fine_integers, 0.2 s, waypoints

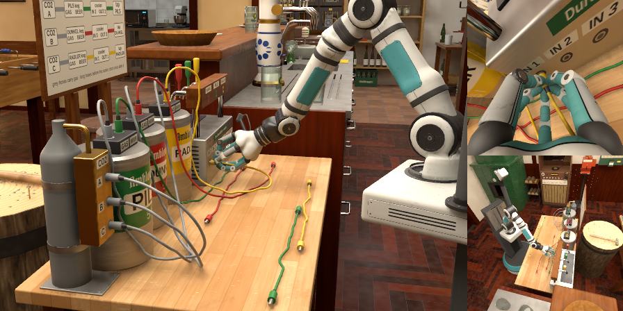R 694 56 73, 77 33 -55, -50 -22 -84, 10, tips 0 -12 142, 12 -3 143, 9 10 143, -8 11 143, -12 -3 142. Base. Camera -281 1355 547, 56 -79 -27, -82 -58 0
69400,5577,7303,-18635,12232,-6663,976,0,-1211,14239,1194,-289,14266,864,1024,14262,-776,1058,14261,-1165,-251,14228,0,0,0

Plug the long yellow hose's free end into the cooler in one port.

70607,6079,7429,-18634,12223,-6691,0,0,141,13388,-1102,308,12562,-614,-897,12655,726,-947,12559,948,378,12657,70,35,-3
